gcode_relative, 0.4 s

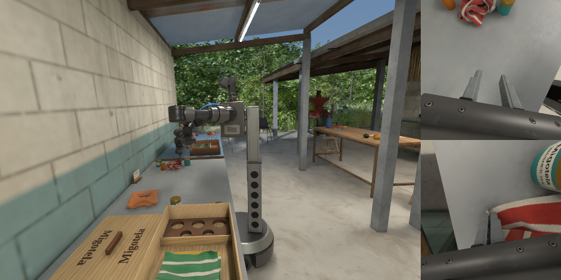R 614 -180 26, -1 0 -100, -39 92 0, 2. L 402 183 231, 18 -38 -91, -90 -43 0, 34. Base. Camera -95 1670 602, 20 -96 -19, -98 -19 -5

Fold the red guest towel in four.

T1 G91 G1 X2.9 Y13.5 Z64.7 A0.2 B-2.2 C6.6 S1.5
